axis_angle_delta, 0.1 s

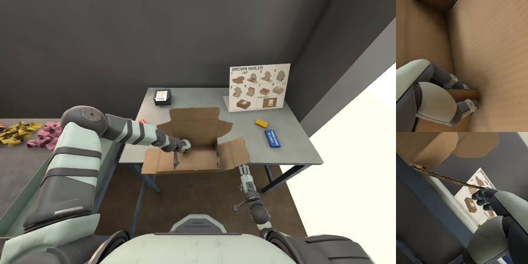R 374 -218 771, 65 8 -75, 75 6 66, 81, tips 12 -31 89, 18 109 90, 3 111 91, -11 111 87. L 508 83 796, 16 23 -96, -56 82 10, 0, tips 14 -30 103, 16 -41 104, 3 -37 103, -10 -33 100. Base. Head 0 52. Camera 125 -2 1464, 62 0 -79, 0 -100 0

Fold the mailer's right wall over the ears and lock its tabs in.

right position: -0.2 -0.5 1.7; rotation: -0.12 0.52 0.84 9.0; thumb: 0.0 0.0 -0.1; index: 0.0 0.1 -0.1; middle: 0.0 -0.1 0.0; ring: 0.0 0.0 0.0
left position: -0.1 0.2 -0.8; rotation: 0.40 0.92 0.03 0.8; thumb: 0.3 -2.8 -1.4; index: 0.0 1.5 -0.8; middle: 0.2 0.6 -0.4; ring: 0.0 0.0 0.0
base: 0.0 0.0 0.0
